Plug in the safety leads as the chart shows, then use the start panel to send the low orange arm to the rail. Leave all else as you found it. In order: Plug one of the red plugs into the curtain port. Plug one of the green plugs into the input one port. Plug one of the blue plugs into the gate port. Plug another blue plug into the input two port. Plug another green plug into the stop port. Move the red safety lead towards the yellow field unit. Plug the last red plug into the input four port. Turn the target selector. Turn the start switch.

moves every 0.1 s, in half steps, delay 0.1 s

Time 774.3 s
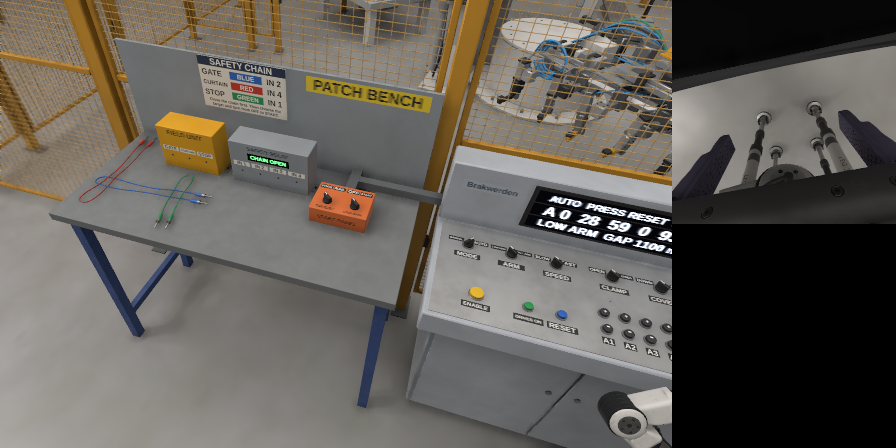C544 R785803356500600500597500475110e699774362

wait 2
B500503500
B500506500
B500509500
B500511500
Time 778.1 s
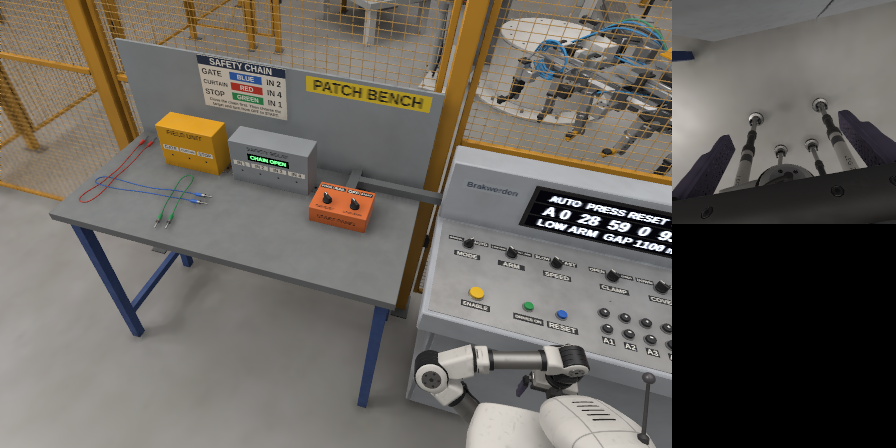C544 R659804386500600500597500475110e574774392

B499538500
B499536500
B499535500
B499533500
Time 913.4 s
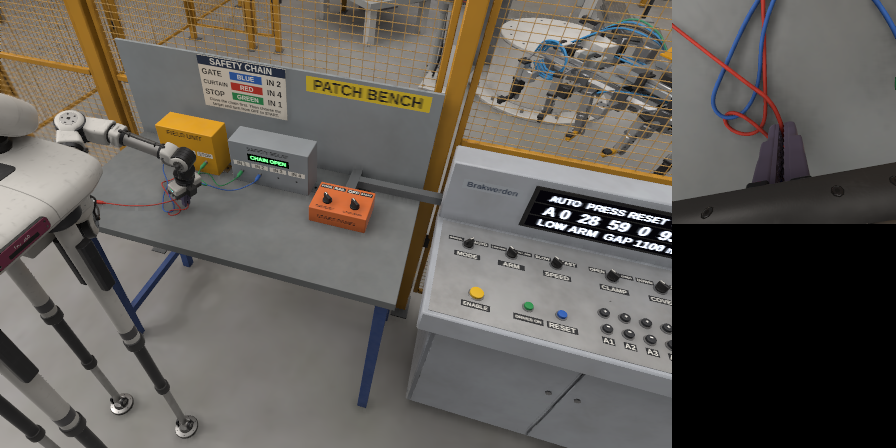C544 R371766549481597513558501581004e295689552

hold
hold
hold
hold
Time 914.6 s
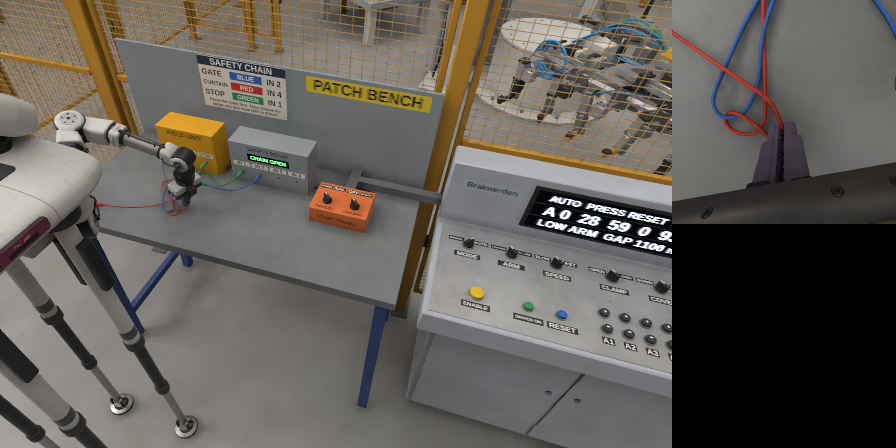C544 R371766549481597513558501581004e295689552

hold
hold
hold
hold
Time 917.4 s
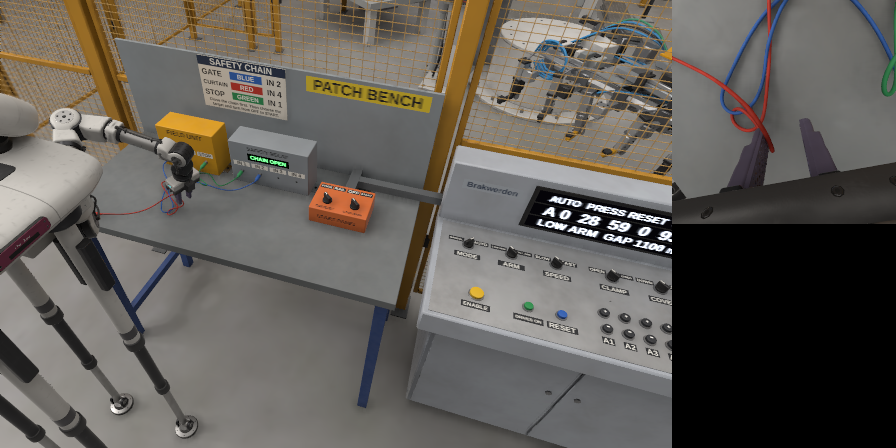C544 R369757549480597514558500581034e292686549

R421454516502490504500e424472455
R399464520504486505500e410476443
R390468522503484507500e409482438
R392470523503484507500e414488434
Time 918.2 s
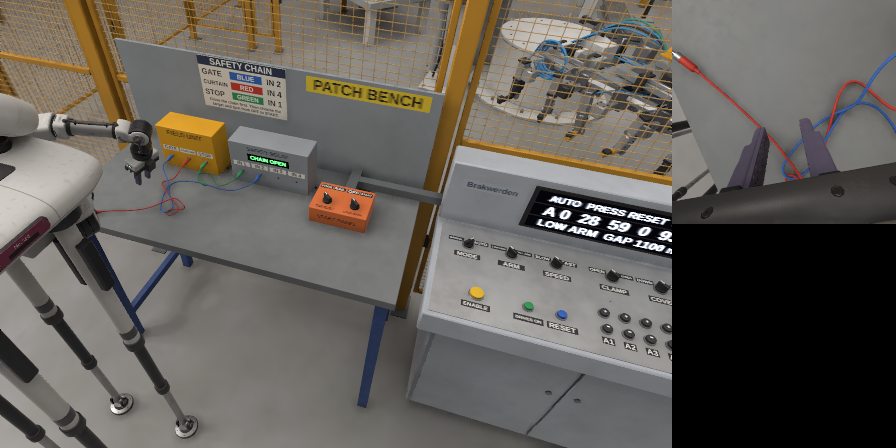C544 R331743557472595514543499590034e261680526

R471492507501496503500
R488496504
hold
hold
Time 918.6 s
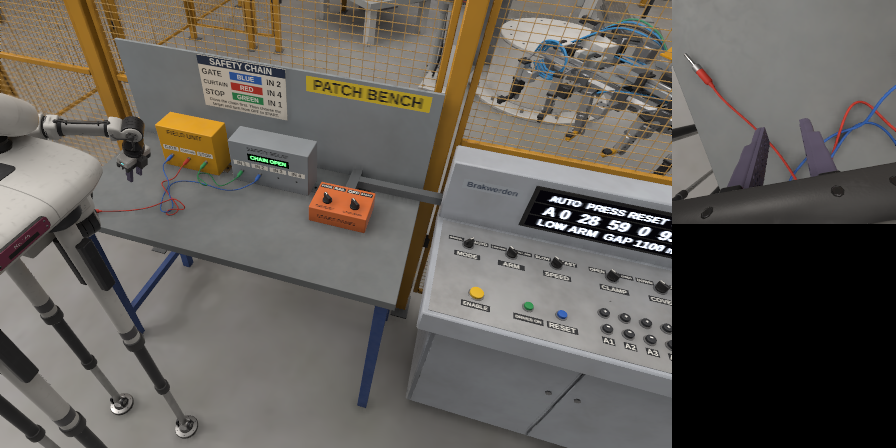C544 R327742558471595514541500591034e258680523

hold
hold
hold
hold
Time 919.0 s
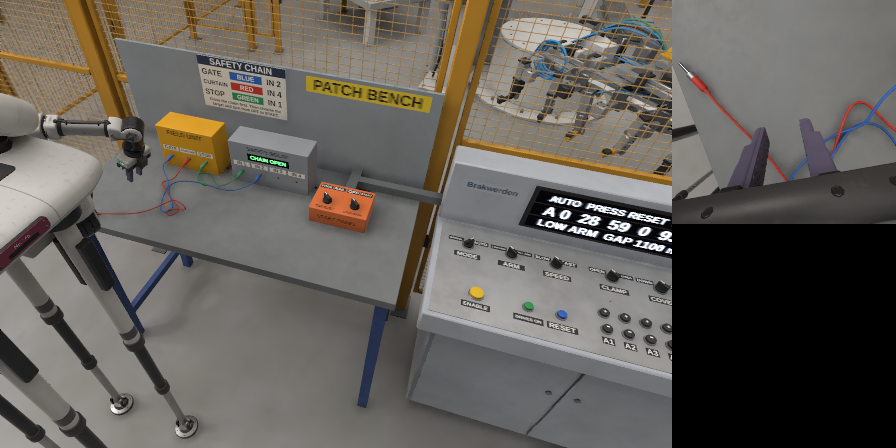C544 R327742558471595514541500591034e258680523

hold
hold
hold
hold
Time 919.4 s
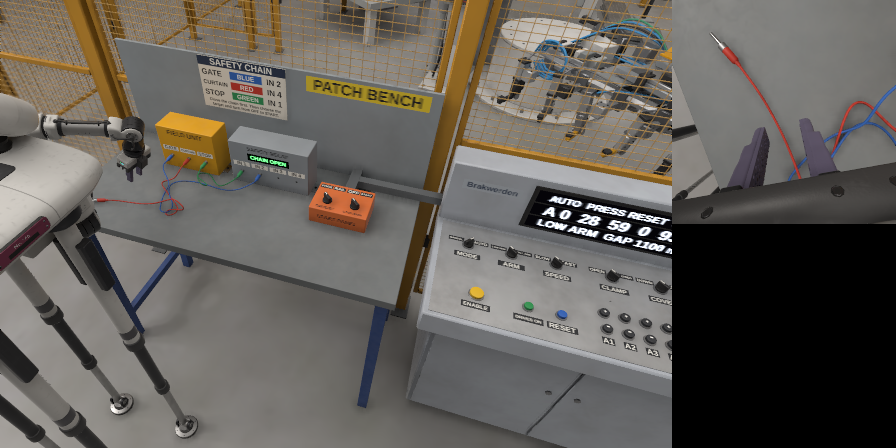C544 R327742558471595514541500591034e258680523

hold
hold
hold
hold
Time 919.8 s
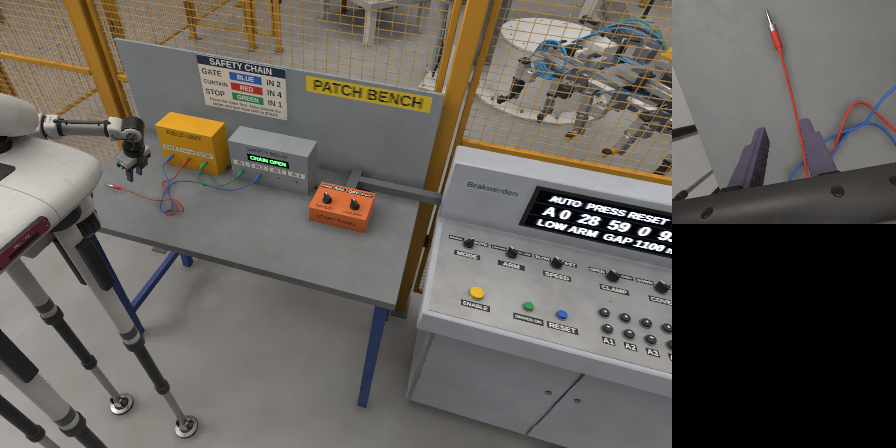C544 R327742558471595514541500591034e258680523

hold
hold
hold
hold
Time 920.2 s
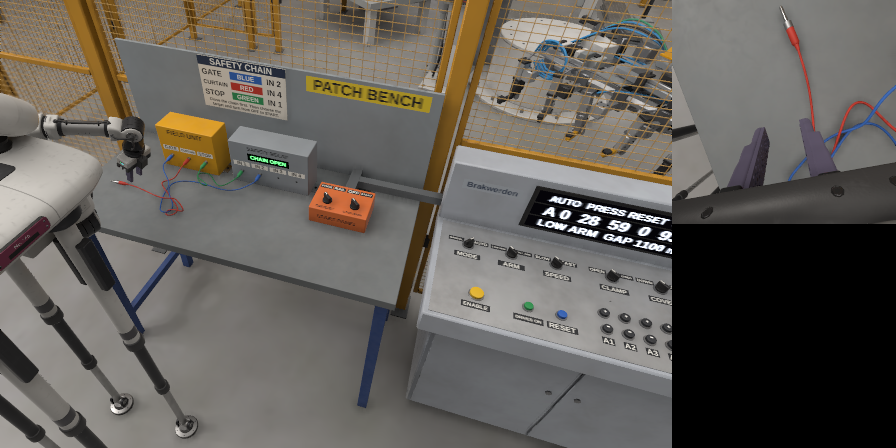C544 R327742558471595514541500591034e258680523

hold
hold
hold
hold
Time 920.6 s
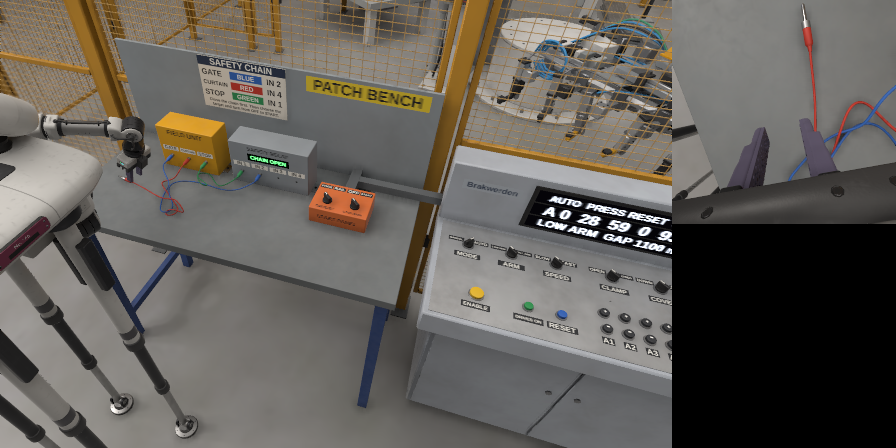C544 R327742558471595514541500591034e258680523

hold
hold
hold
hold
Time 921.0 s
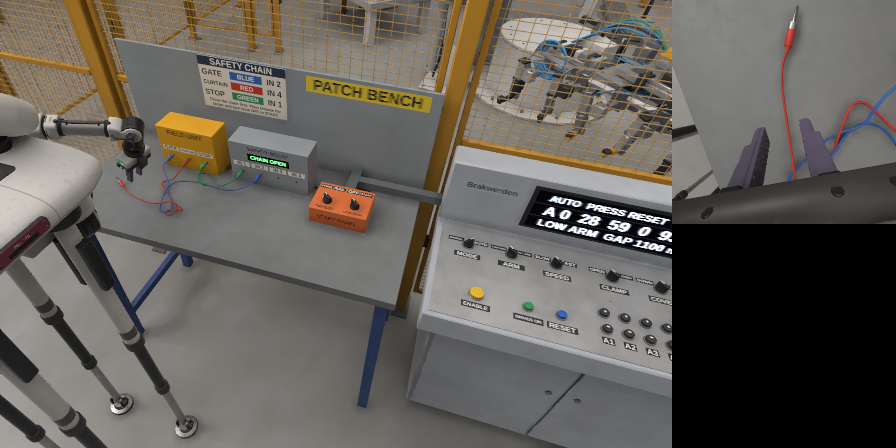C544 R327742558471595514541500591034e258680523

hold
hold
hold
hold
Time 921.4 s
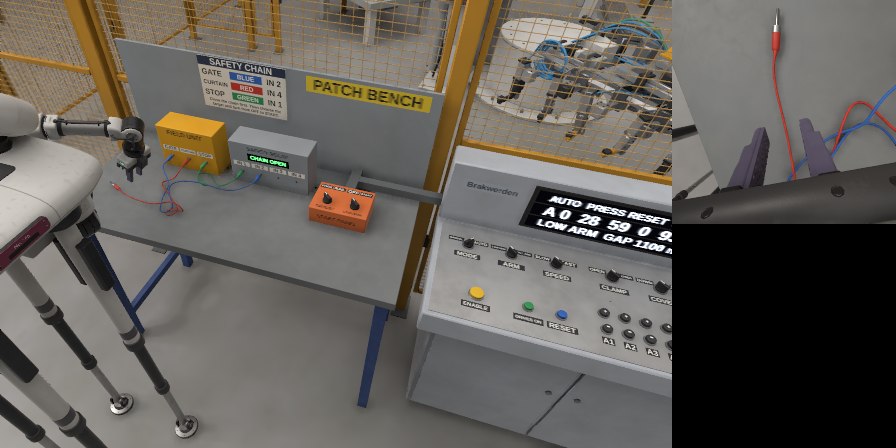C544 R327742558471595514541500591034e258680523

hold
hold
hold
hold
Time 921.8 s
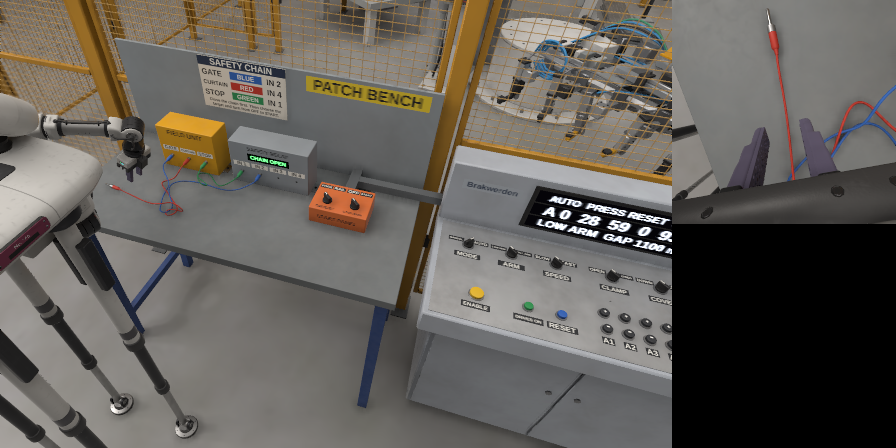C544 R327742558471595514541500591034e258680523

hold
hold
hold
hold
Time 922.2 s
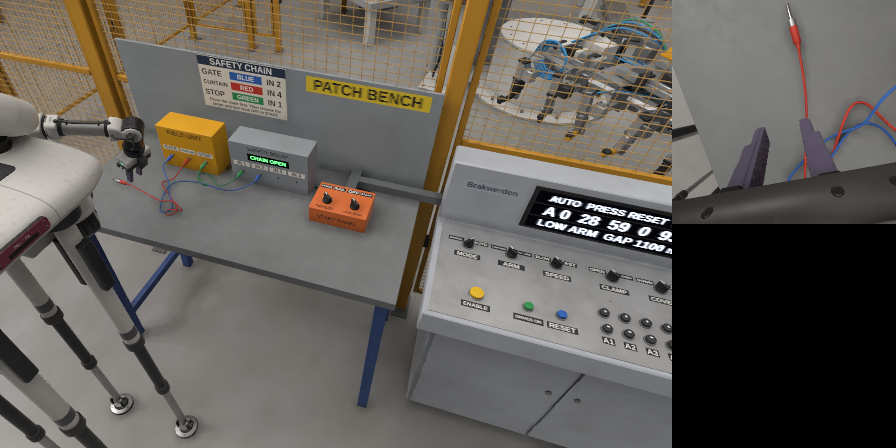C544 R327742558471595514541500591034e258680523

hold
hold
hold
hold
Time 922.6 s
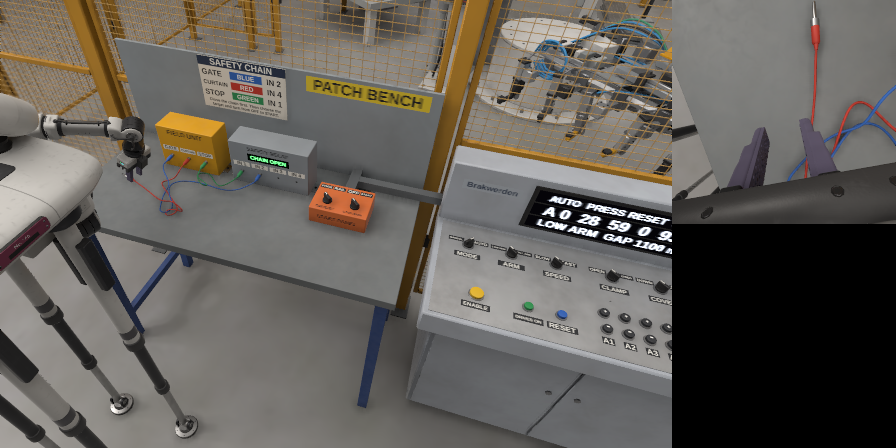C544 R327742558471595514541500591034e258680523

hold
hold
hold
hold
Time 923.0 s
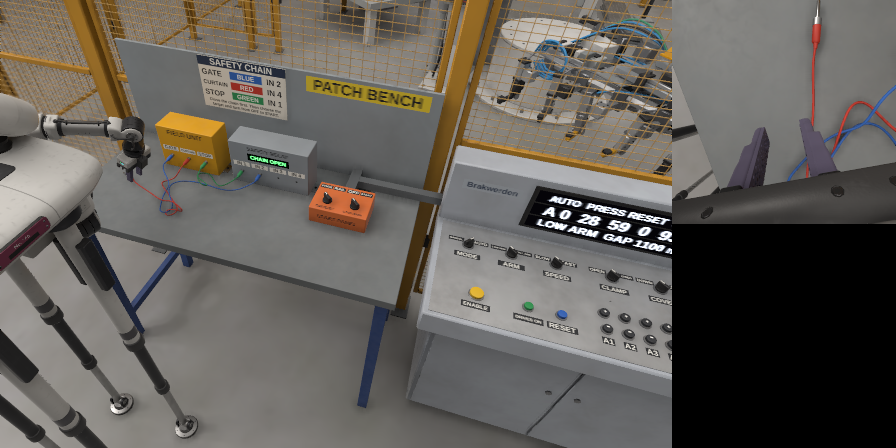C544 R327742558471595514541500591034e258680523

hold
hold
hold
hold
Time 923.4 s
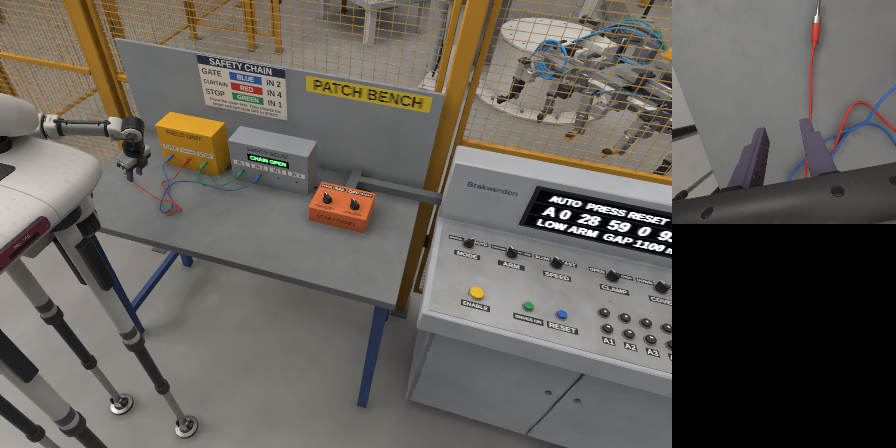C544 R327742558471595514541500591034e258680523

hold
hold
hold
hold
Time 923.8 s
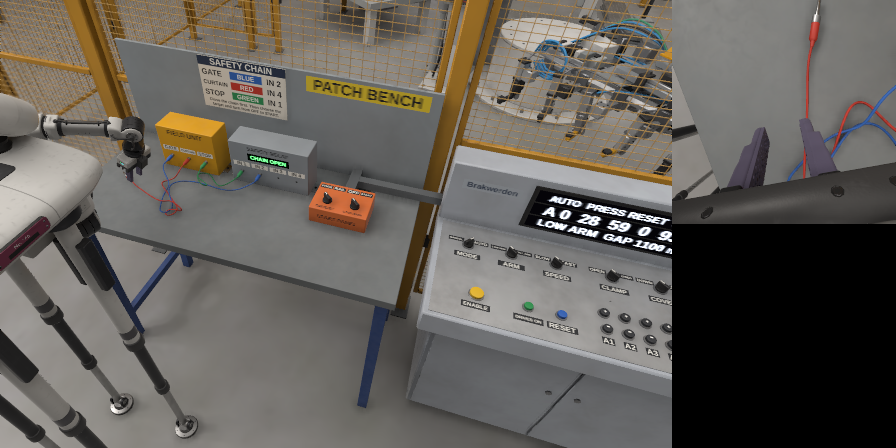C544 R327742558471595514541500591034e258680523

hold
hold
hold
hold
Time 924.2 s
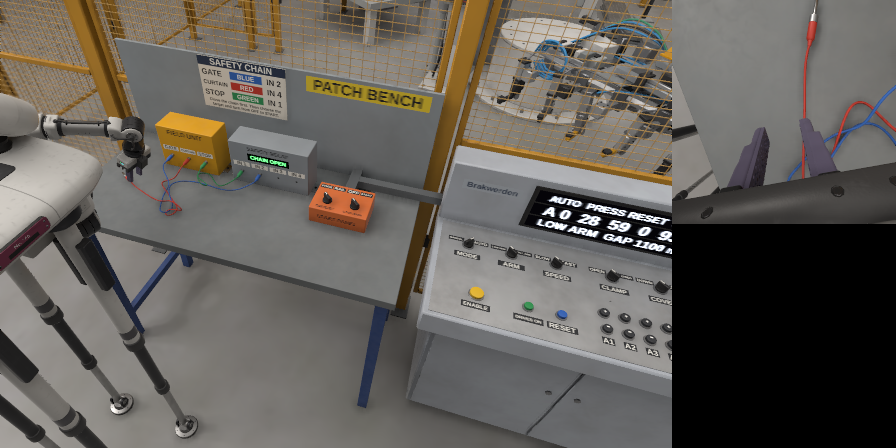C544 R327742558471595514541500591034e258680523

hold
hold
hold
hold
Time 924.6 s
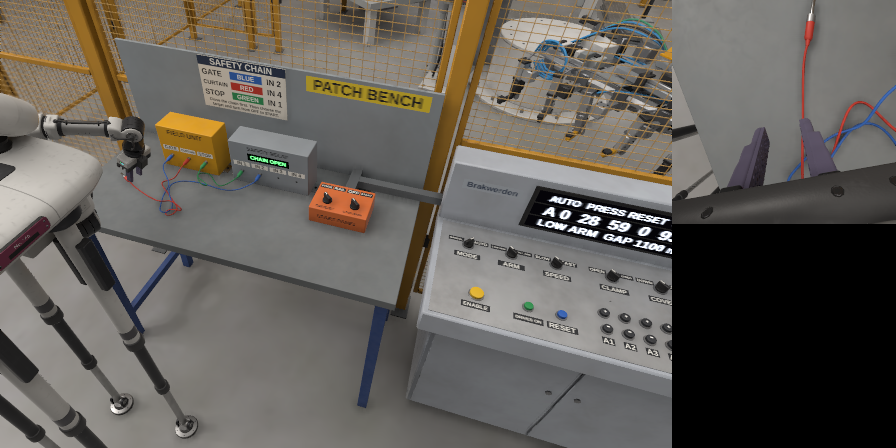C544 R327742558471595514541500591034e258680523

hold
hold
hold
hold
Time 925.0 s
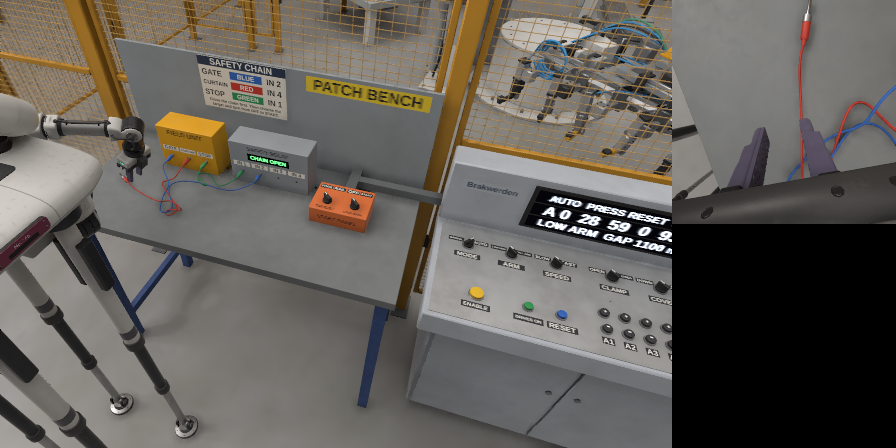C544 R327742558471595514541500591034e258680523

hold
hold
hold
hold
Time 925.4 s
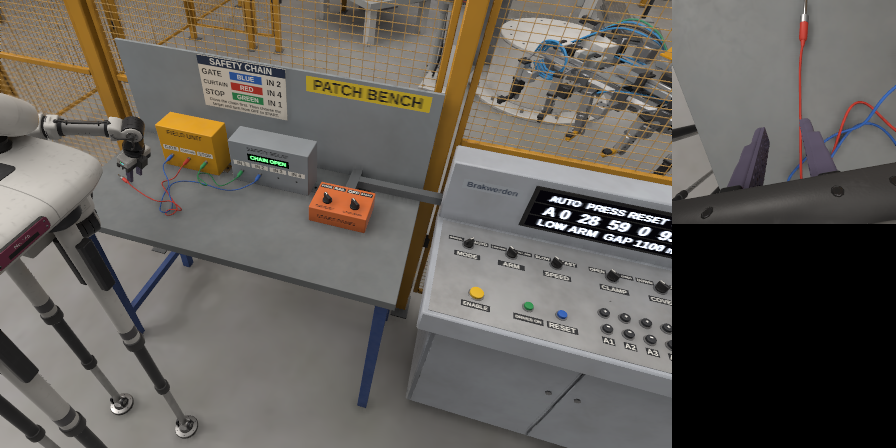C544 R327742558471595514541500591034e258680523

hold
hold
hold
hold
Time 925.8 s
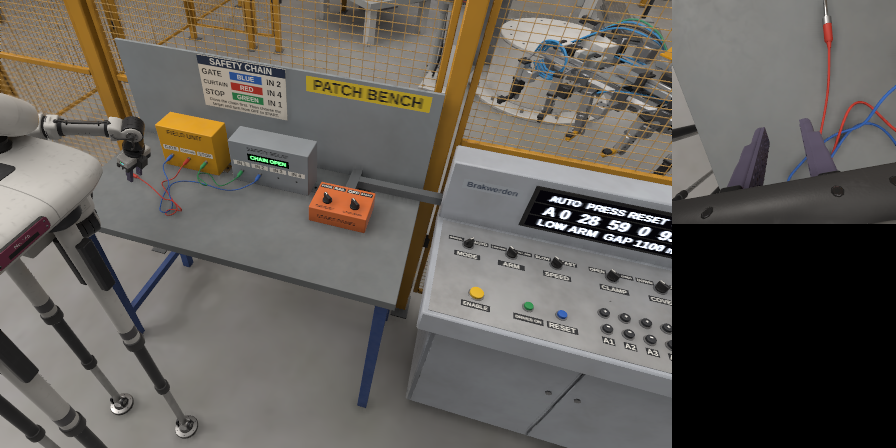C544 R327742558471595514541500591034e258680523

hold
hold
hold
hold
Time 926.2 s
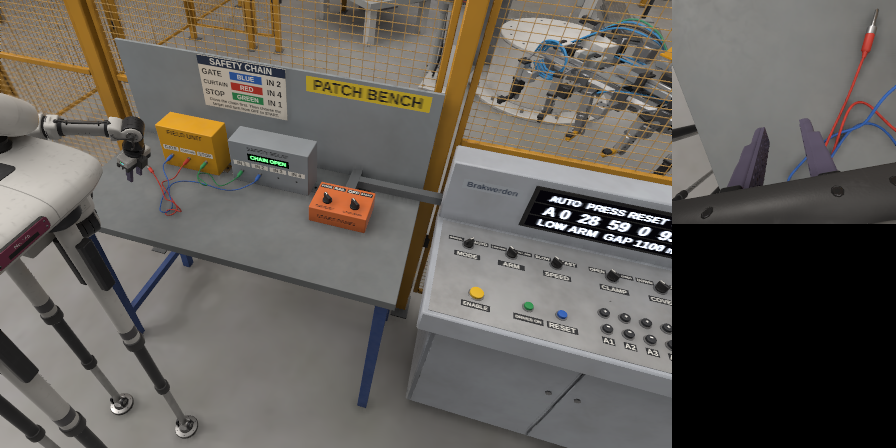C544 R327742558471595514541500591034e258680523

hold
hold
hold
hold
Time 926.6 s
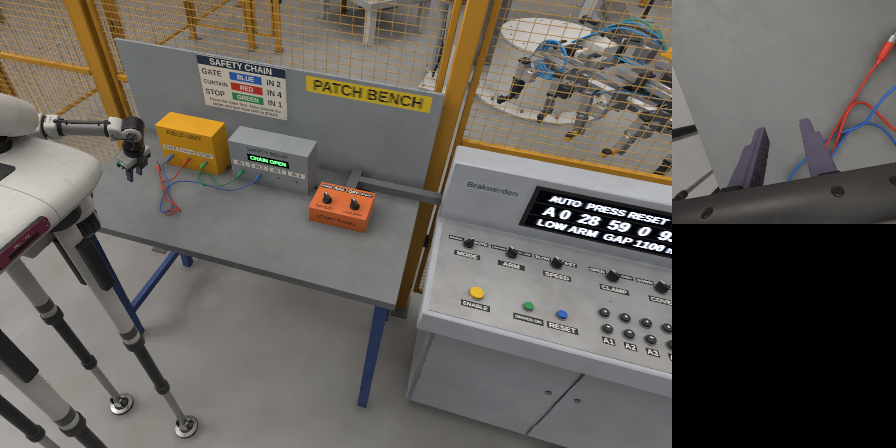C544 R327742558471595514541500591034e258680523

hold
hold
hold
hold
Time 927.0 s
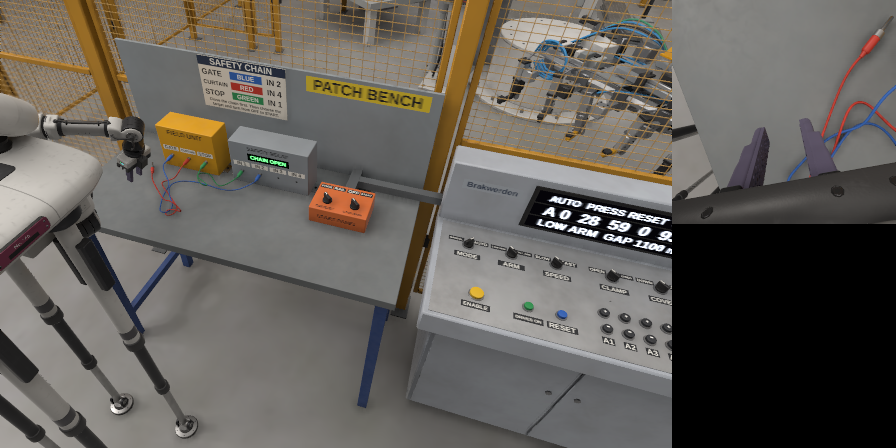C544 R327742558471595514541500591034e258680523

hold
hold
hold
hold
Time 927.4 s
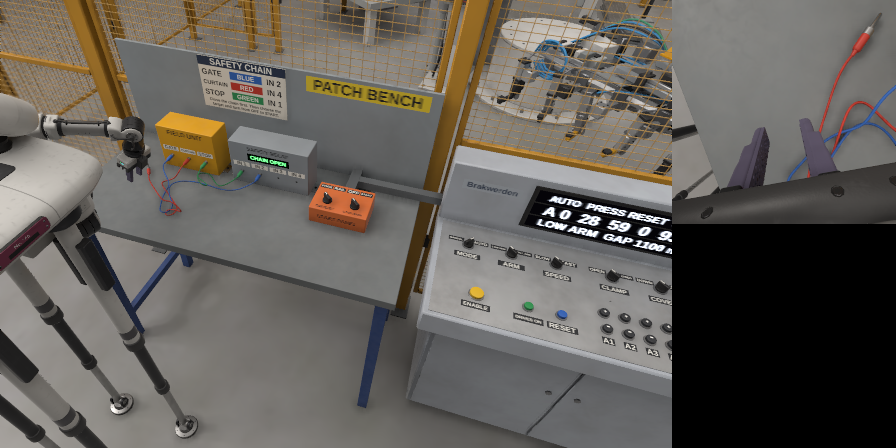C544 R327742558471595514541500591034e258680523

hold
hold
hold
hold
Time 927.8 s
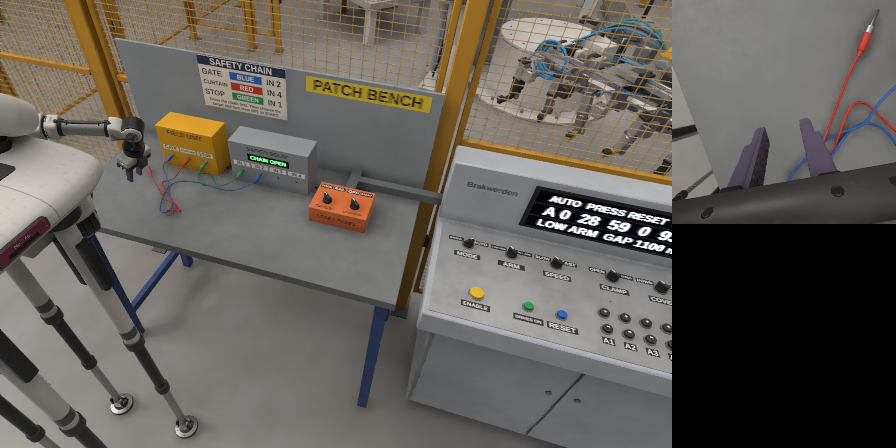C544 R327742558471595514541500591034e258680523

hold
hold
hold
hold
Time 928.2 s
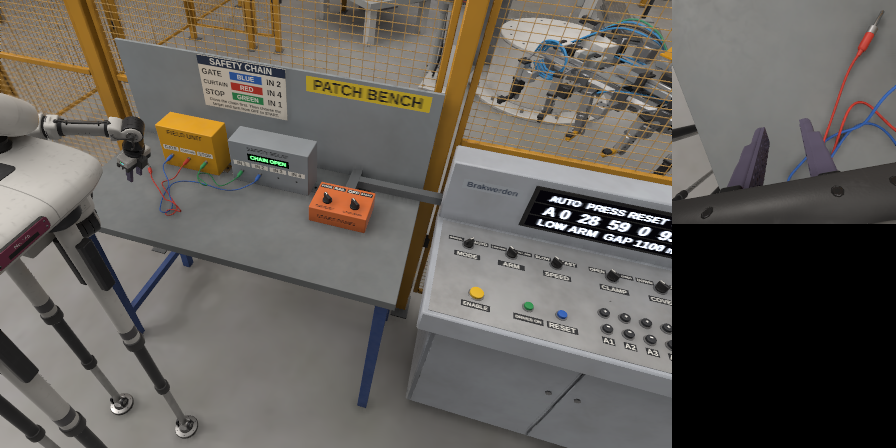C544 R327742558471595514541500591034e258680523

hold
hold
hold
hold
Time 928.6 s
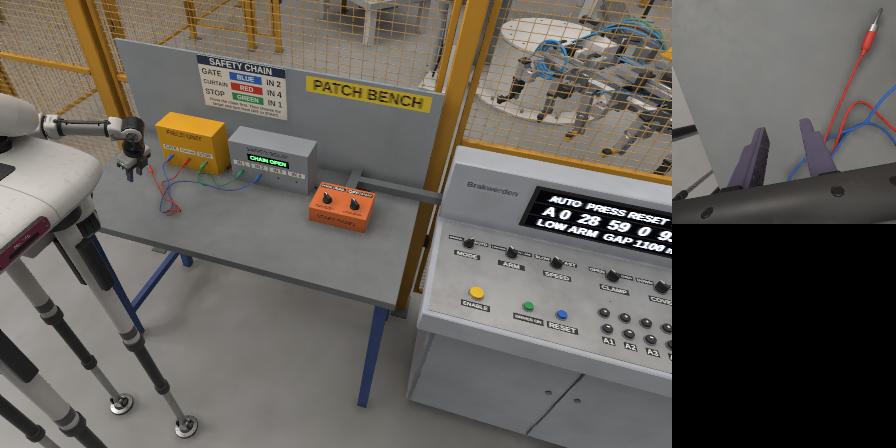C544 R327742558471595514541500591034e258680523

hold
hold
hold
hold
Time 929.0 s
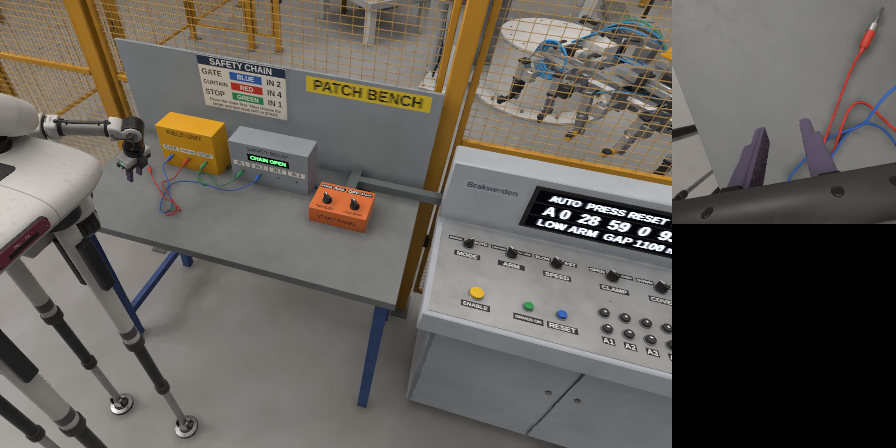C544 R327742558471595514541500591034e258680523

hold
hold
hold
hold
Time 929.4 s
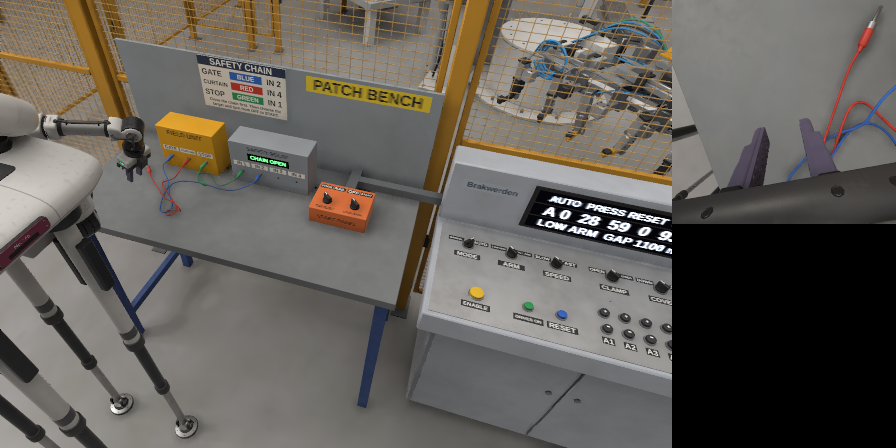C544 R327742558471595514541500591034e258680523

hold
hold
hold
hold
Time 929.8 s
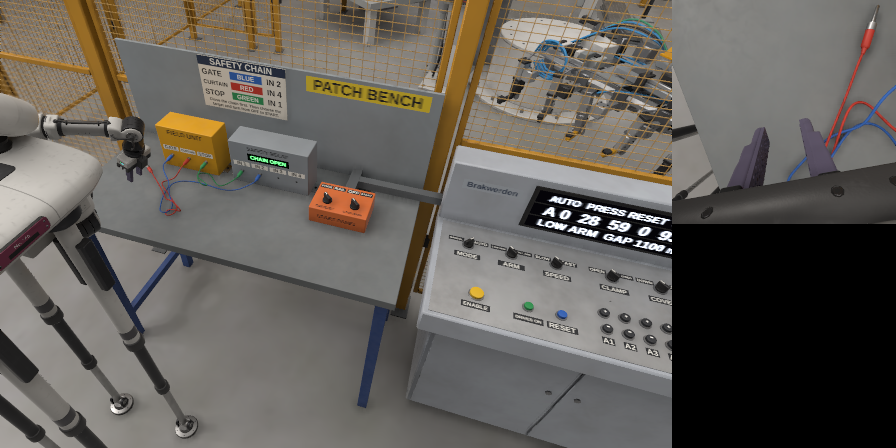C544 R327742558471595514541500591034e258680523

hold
hold
hold
hold
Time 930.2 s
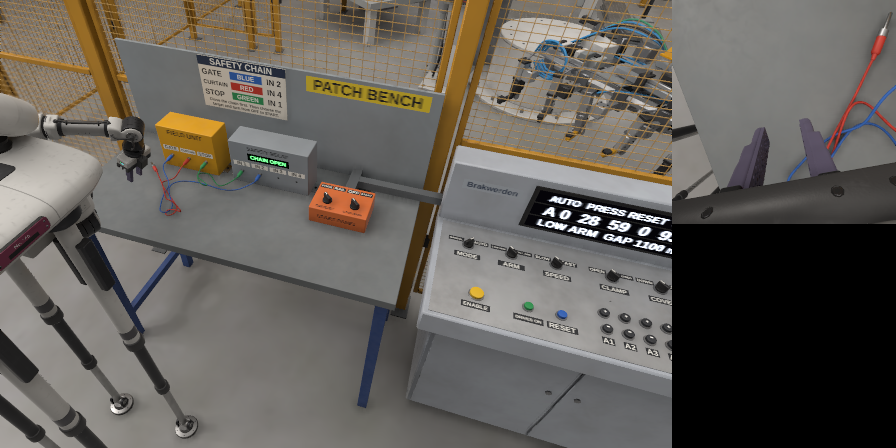C544 R327742558471595514541500591034e258680523

hold
hold
hold
hold
